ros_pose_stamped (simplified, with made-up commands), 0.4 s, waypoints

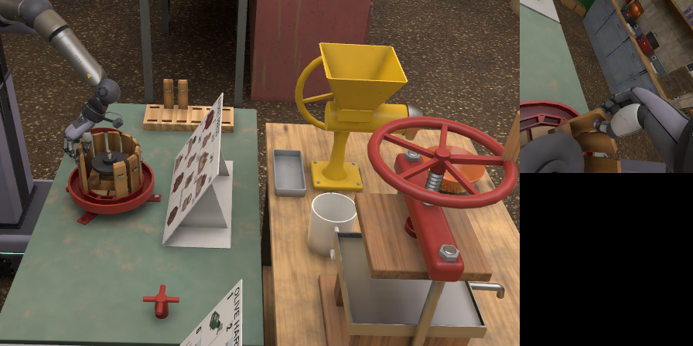R 355 -580 189, -2 0 -100, -88 -48 2, 9, tips 13 28 104, 20 49 105, 5 49 105, -8 34 52. Base. Camera 756 -2003 1225, 6 79 -60, 100 -3 6
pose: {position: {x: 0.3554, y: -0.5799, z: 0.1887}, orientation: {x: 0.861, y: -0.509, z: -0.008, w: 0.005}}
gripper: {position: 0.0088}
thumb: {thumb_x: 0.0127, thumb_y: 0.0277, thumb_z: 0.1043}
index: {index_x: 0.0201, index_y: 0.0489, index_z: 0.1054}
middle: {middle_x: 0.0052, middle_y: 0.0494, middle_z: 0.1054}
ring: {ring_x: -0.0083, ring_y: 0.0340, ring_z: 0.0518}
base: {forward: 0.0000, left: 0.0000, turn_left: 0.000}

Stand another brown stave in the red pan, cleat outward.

pose: {position: {x: 0.3550, y: -0.5802, z: 0.1853}, orientation: {x: 0.863, y: -0.504, z: -0.003, w: 0.001}}
gripper: {position: 0.0000}
thumb: {thumb_x: 0.0134, thumb_y: 0.0324, thumb_z: 0.1032}
index: {index_x: 0.0195, index_y: 0.0460, index_z: 0.1045}
middle: {middle_x: 0.0050, middle_y: 0.0477, middle_z: 0.1048}
ring: {ring_x: -0.0083, ring_y: 0.0340, ring_z: 0.0517}
base: {forward: 0.0000, left: 0.0001, turn_left: 0.000}
